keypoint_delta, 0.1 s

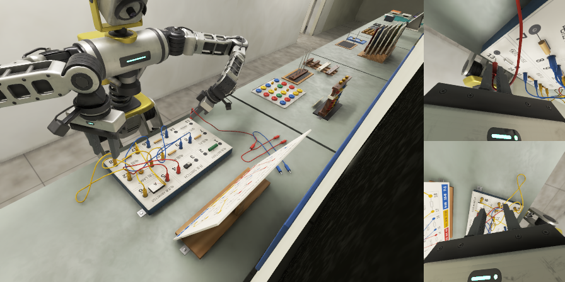R -221 425 401, 0 100 0, -98 0 21, 38. L -18 578 806, -56 82 13, -20 1 -98, 11. Base. Camera 1470, 7 67 74, 99 -11 0

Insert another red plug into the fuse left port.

R500500500 L499510500502500512498500491 B500500500
